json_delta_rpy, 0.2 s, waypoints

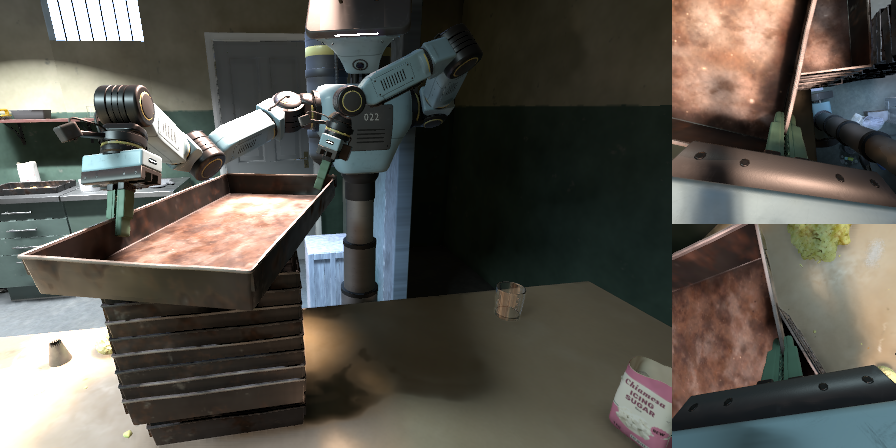R 564 -577 1293, 45 -8 -89, -39 -91 -11, 3. L 306 -202 1291, -3 -36 -93, -91 39 -12, 3. Camera 1168 -367 1475, -92 22 -31, 24 97 -1

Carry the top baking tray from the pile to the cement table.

{"right": {"position": {"x": -0.1, "y": 1.0, "z": 4.0}, "rotation": {"roll": 0.9, "pitch": -0.7, "yaw": 0.1}, "grip": 0.00}, "left": {"position": {"x": 0.0, "y": 1.4, "z": 2.0}, "rotation": {"roll": -0.6, "pitch": -0.5, "yaw": 0.5}, "grip": 0.00}}
